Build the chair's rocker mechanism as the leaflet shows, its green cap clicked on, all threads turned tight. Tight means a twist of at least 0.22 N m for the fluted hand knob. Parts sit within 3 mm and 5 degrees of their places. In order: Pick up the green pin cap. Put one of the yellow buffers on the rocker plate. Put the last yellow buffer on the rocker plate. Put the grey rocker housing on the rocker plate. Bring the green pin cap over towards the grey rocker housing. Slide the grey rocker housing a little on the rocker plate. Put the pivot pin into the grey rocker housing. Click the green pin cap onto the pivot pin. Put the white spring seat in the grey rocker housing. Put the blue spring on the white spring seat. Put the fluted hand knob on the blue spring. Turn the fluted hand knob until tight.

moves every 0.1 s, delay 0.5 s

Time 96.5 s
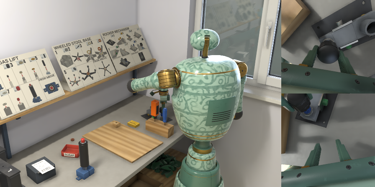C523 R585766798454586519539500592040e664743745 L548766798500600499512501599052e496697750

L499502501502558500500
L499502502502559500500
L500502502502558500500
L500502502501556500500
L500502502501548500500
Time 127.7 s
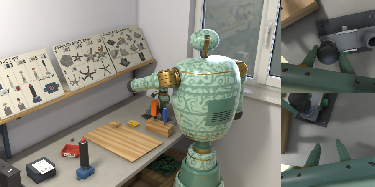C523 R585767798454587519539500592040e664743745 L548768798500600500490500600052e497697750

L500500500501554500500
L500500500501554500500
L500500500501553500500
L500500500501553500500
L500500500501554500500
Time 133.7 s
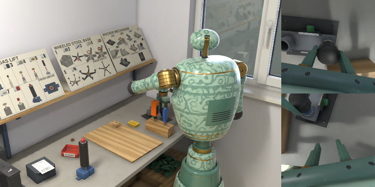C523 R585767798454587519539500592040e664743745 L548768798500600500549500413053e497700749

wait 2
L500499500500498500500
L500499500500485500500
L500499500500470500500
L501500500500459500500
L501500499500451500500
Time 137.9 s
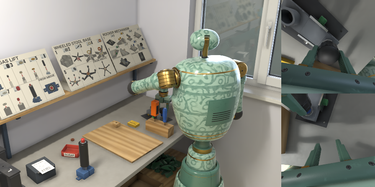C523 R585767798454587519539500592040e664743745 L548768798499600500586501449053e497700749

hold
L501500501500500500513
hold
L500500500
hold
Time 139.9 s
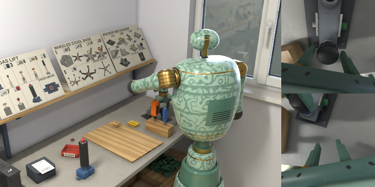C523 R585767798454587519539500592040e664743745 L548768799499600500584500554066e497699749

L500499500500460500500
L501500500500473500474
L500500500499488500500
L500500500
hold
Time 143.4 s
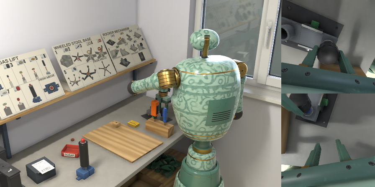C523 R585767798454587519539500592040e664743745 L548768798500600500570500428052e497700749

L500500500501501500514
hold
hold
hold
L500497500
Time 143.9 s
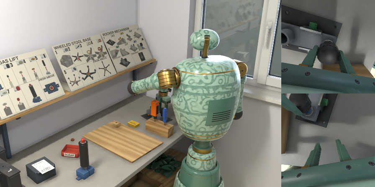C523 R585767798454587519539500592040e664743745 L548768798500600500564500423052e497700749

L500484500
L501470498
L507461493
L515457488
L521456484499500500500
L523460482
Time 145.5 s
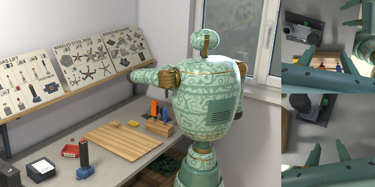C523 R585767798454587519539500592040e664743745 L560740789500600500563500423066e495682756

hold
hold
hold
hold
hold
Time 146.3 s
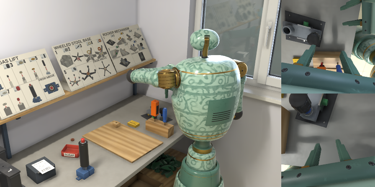C523 R585767798454587519539500592040e664743745 L560740789500600500563500423066e495682756

done
